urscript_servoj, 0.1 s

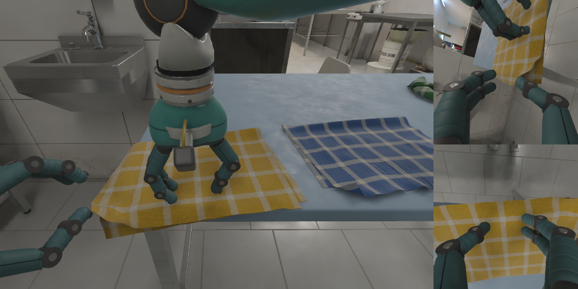R joints 84 23 -83 87 77 -77 -15, 423 33 833, 5 1 -100, -11 99 0, 49, tips 0 -34 146, 12 33 147, -12 33 147. L joints -11 36 -20 135 8 -38 42, 378 178 861, 84 -36 -41, -50 -21 -84, 30, tips 0 24 146, 12 -23 146, -12 -23 146. Torso joints 489. Base. Head 0 34. Camera 197 0 1065, 83 0 -56, 0 -100 0
servoj([1.4629, 0.4035, -1.4497, 1.5135, 1.3495, -1.3453, -0.2551]) # right
rq_move(155) # right
set_thumb([0.000, -0.034, 0.146]) # right
set_index([0.012, 0.033, 0.147]) # right
set_middle([-0.012, 0.033, 0.147]) # right
servoj([-0.2000, 0.6216, -0.3477, 2.3553, 0.1445, -0.6710, 0.7377]) # left
rq_move(194) # left
set_thumb([0.000, 0.024, 0.146]) # left
set_index([0.012, -0.023, 0.146]) # left
set_middle([-0.012, -0.023, 0.146]) # left
set_torso([0.489])
set_base([0.000, 0.000, 0.0000])
set_head([-0.0016, 0.5995])

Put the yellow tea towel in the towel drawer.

servoj([1.4409, 0.4083, -1.4539, 1.5052, 1.3345, -1.3194, -0.2682]) # right
rq_move(154) # right
set_thumb([0.000, -0.033, 0.146]) # right
set_middle([-0.012, 0.032, 0.147]) # right
rq_move(193) # left
set_thumb([0.000, 0.025, 0.146]) # left
